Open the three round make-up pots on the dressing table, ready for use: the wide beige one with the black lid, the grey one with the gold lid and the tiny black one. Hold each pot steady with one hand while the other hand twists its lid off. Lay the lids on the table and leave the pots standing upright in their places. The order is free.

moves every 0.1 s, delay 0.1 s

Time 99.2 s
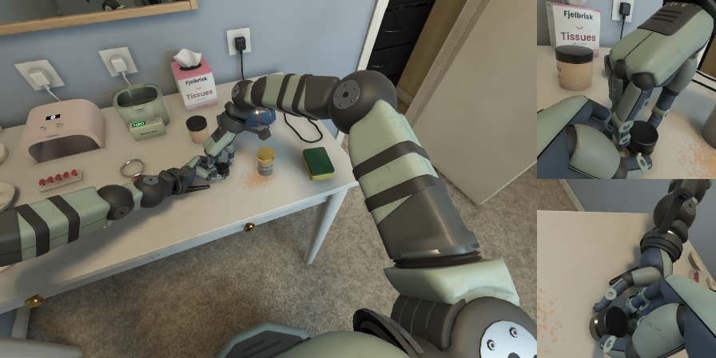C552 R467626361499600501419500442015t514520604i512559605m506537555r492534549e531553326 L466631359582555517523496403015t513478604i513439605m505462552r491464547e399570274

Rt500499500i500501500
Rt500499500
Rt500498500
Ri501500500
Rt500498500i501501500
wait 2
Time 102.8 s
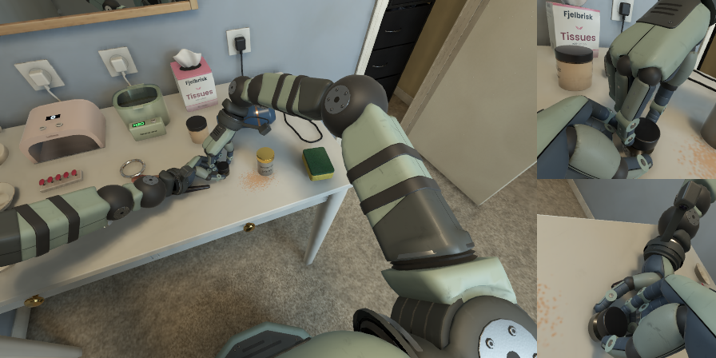C552 R467624361500600500421500439014t512521604i513559605m506538552r492535548e530553326 L465631359582555517523496403015t514478604i513439605m505462552r491464547e399570274

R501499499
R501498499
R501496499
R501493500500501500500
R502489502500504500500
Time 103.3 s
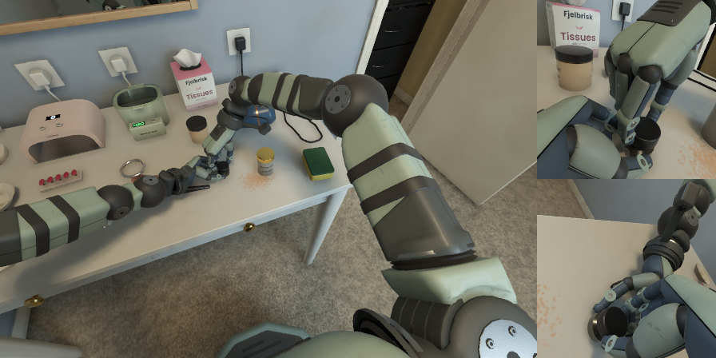C552 R467624361500600500421500439015t512521604i513558605m506538552r492536547e530552325 L465631359582555517523496403015t514478604i513439605m505462552r491464547e399570274

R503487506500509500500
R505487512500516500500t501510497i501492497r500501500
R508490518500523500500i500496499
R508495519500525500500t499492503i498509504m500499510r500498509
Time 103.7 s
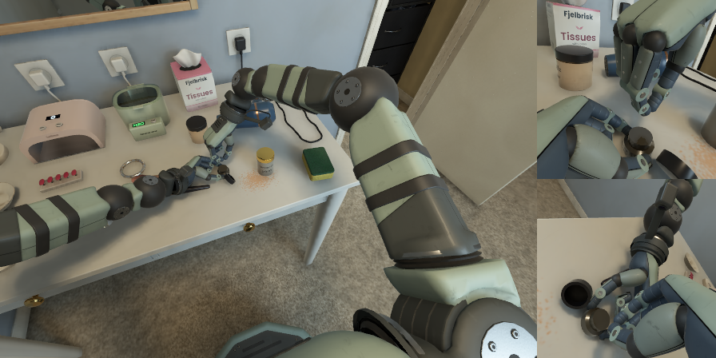C552 R468619364500600500413500450000t514534601i515544601m506538552r492536547e533550325 L465631359582555517523496403015t514478604i513439605m505462552r491464547e399570274

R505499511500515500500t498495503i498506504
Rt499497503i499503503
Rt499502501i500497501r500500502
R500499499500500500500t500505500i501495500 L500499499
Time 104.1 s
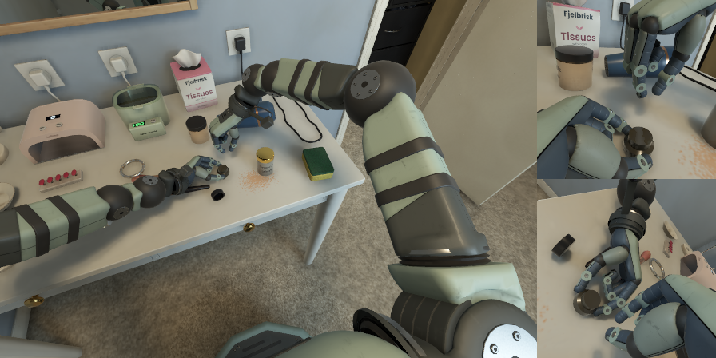C552 R470618370500600500404500471001t513529604i513549606m506537562r492534556e537548326 L465631359582555517523496403015t514478604i513439605m505462552r491464547e399570274

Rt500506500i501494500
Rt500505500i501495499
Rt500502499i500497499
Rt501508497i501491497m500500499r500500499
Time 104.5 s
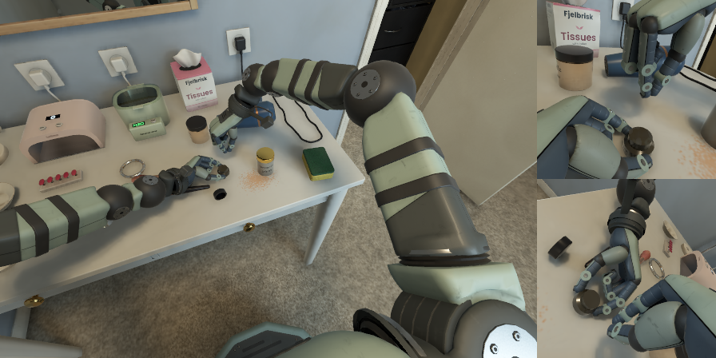C552 R470618370500600500404500471000t512534605i514544606m506537562r492534556e537548325 L465631359582555517523496403015t514478604i513439605m505462552r491464547e399570274

Rt501509496i502490496m500500498r500500498 Lt500489498i501510498
Rt500500499i500499499m500500499 Lt500497499i500503499
Rt500485501i499515501m500500501r500500501 Lt500501500i500499500
Rt500476501i498521501
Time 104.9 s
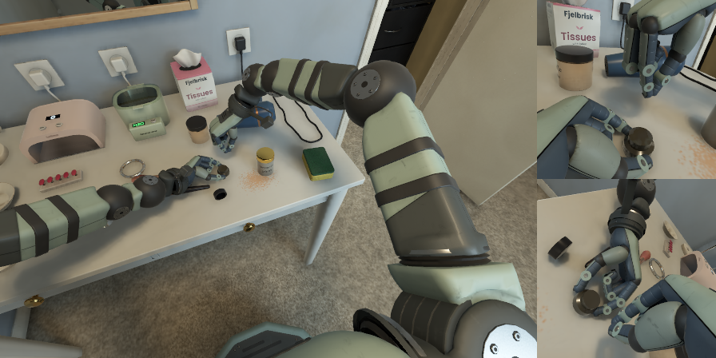C552 R470618370500600500404500471000t512534604i514544605m506537561r492534554e537548325 L465631359582555517523496403016t513479604i513438605m505462552r491464547e399570274

Ri499523500 Li500499500
Lt500501500
Lt500503500i500497500
Lt500510500i500493500m500501503r500500502
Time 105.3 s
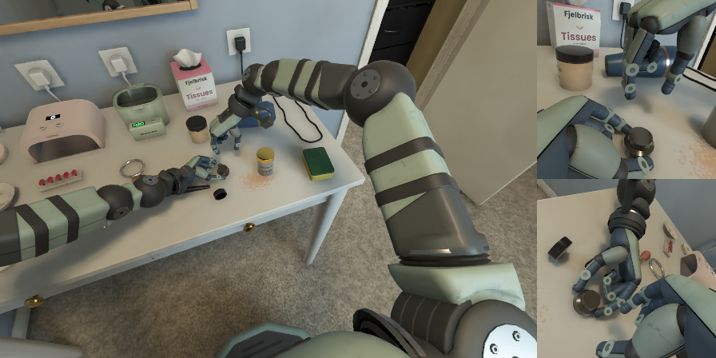C552 R470618370500600500404500471028t512512605i513568605m506537562r492534556e537548325 L465631359582555517523496403019t513481604i513436605m505462552r491464547e399570274

Lm500502506r501502506
Li500497500m500501507r501502505
Lm500500505r501503506
Li500501500m500499504r500501506
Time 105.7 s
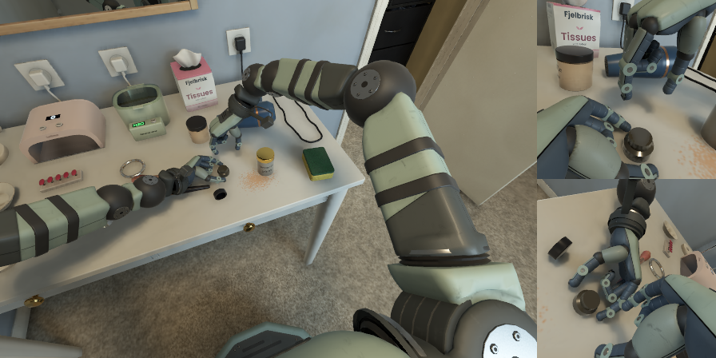C552 R470618370500600500404500471029t512511605i513569605m506537562r492534556e537548326 L465631359582555517523496403030t513489604i513430605m505464559r492466552e398570274

Lt499500500r500500506
R502498499 L499499499m500500502r500499505
R503496498 L497498499r500499504
R506492498 L495495498
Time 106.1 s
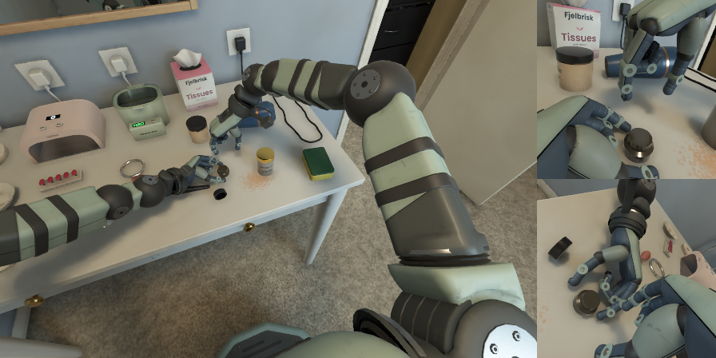C552 R471618370500600500404500471029t512511605i513569605m506537562r492534556e538548325 L465630359582555517523496403030t513490604i513431605m505464562r492467558e398570274

R508489497 L492490497
R510486495501500500500 L488485496r500499498
R511485492502500501500 L483482496r500500496
R510486484506500502500 L479480496500499500500
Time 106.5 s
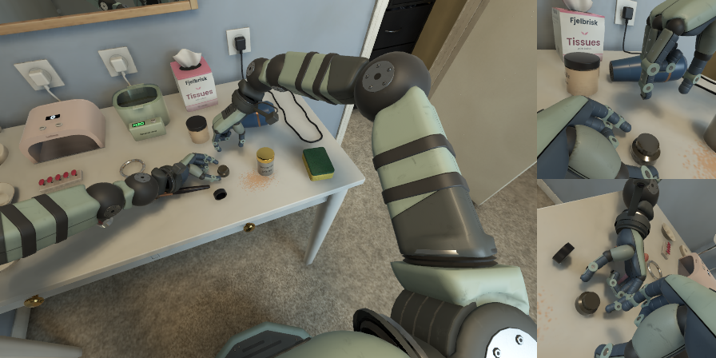C552 R474613368500600501404500471029t512511605i513569605m506537562r492534556e542542324 L461626358582555517523496403030t512490604i513431605m505464562r492466559e395566271

R508488474509501503500 L477478498501496500500
R506491463513501504500 L476475505502490499500
R504495457516499505500 L478475512503485498500
R502501456518496506500 L479475520504478497500
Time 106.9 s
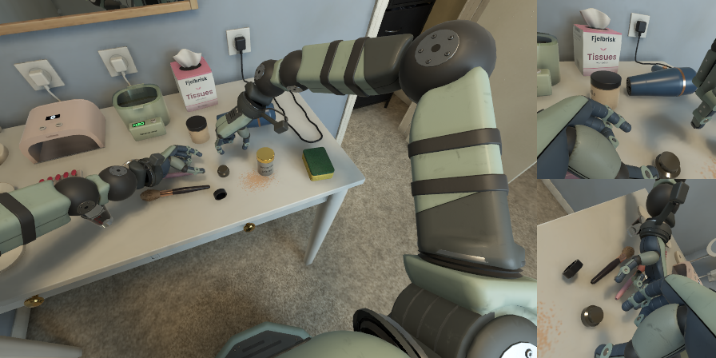C552 R477609357495599516404500472029t512511605i513569605m506537562r492534556e554530317 L451617360580554526533497406030t512490604i513431605m505464562r492466556e391561266

R499507458519493508500e520491490 L481475525504474496500
R496514462521490509500e515501498 L482475528504472496500
R494518466521488510500 L482476528505471497500
R494518470519488509500 L484477525505474498500
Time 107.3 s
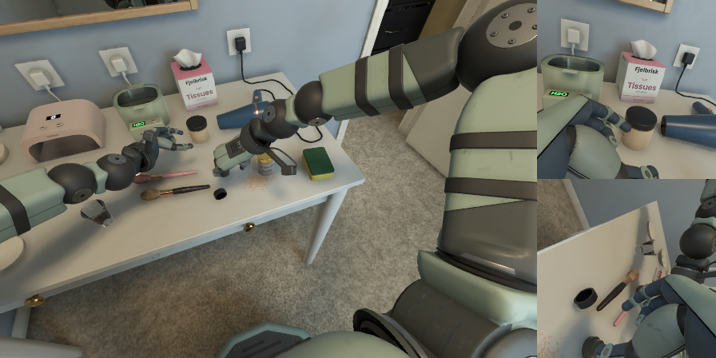C552 R476611343483590540407499463029t512511605i513569605m506537562r492534556e560527314 L443607371569548553561499421030t512490604i513431605m505464562r492466556e393559268

R494515475516490507500 L487480521504478498500
R496510482511493505500 L491486514503485498500
R498506489507495503500 L495492508501490499500
R499502495 L497496503
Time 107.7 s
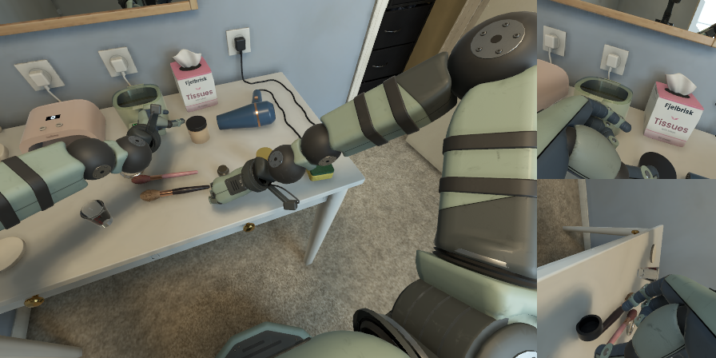C552 R473618333467576556414500449029t512511605i513569605m506537562r492534556e561532317 L436599380550543575583500444030t512490604i513431605m505464562r492466556e399557273

hold
L500499499501500500500
hold
R500500499
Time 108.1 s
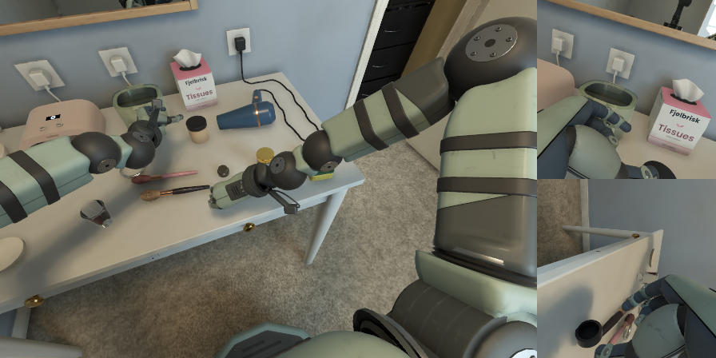C552 R472618332465574557415500448029t512511605i513569605m506537562r492534556e561533317 L435598382547542578585501448030t512490604i513431605m505464562r492466556e401557275

hold
hold
L500500499
L501500499
hold
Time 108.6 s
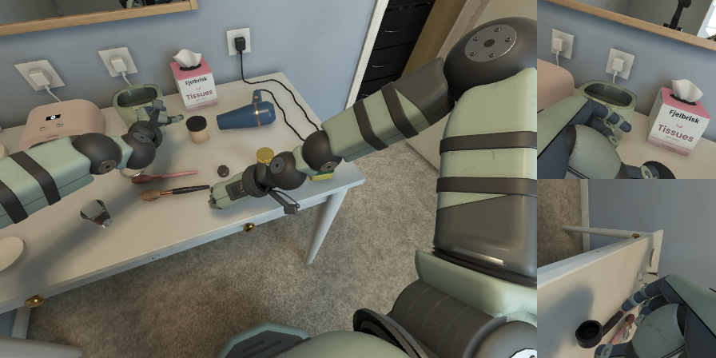C552 R472618332465575557415500448029t512511605i513569605m506537562r492534556e561533317 L436599382547542578585501448030t512490604i513431605m505464562r492466556e401557275

hold
hold
R499502501
R497505503501501500500
R494509506
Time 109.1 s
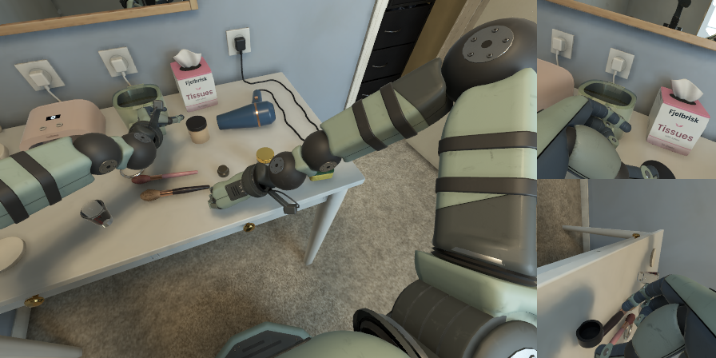C552 R472620333465574557415500448029t512511605i513569605m506537562r492534556e560534318 L436599382547542578585501448030t512490604i513431605m505464562r492466556e401557275

R493512509500502500500
R493514510500502500500
R493513510
R494510508
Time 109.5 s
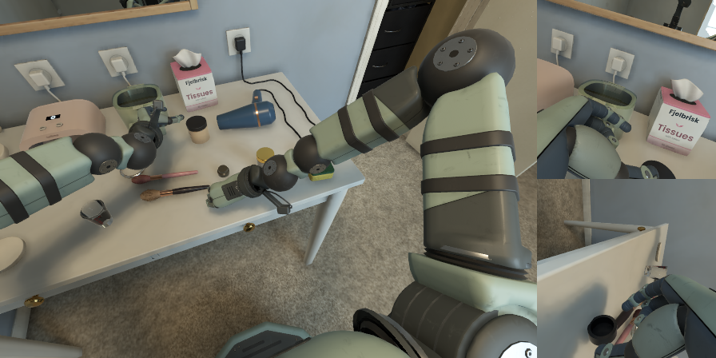C552 R469625337467574558413500450029t512511605i513569605m506537562r492534556e556538321 L436599382547542578585501448030t512490604i513431605m505464562r492466556e401557275

R496508505500501500500
R498506503
R499503502
hold
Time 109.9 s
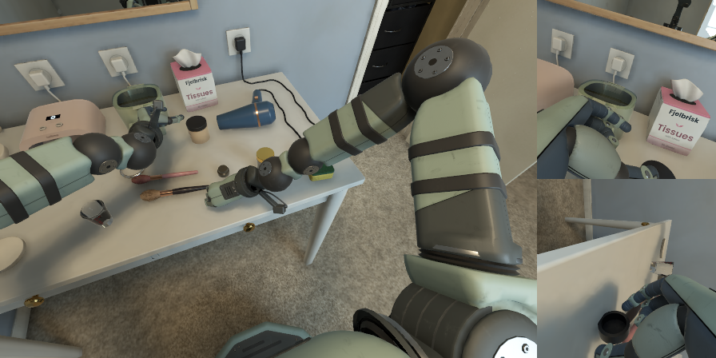C552 R468628340467574558413500451029t512511605i513569605m506537562r492534556e554540323 L436599382547542578585501448030t512490604i513431605m505464562r492466556e401557275

hold
Rt501504500i500498500
Rt501507500i500495500
Rt500506500
Rt500505500i500495500
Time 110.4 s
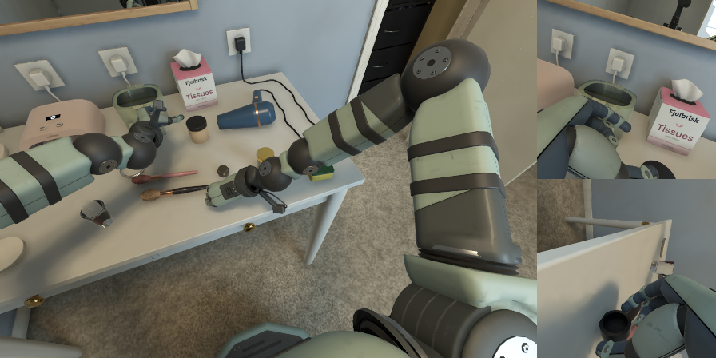C552 R468628340467574558413500451024t513515605i513566605m506537562r492534556e554541323 L436599382547542578585501448030t512490604i513431605m505464562r492466556e401557275

Rt500505499i500495500
Rt500505500i500495500
Rt500505500i500495500
Rt500500499i500499500
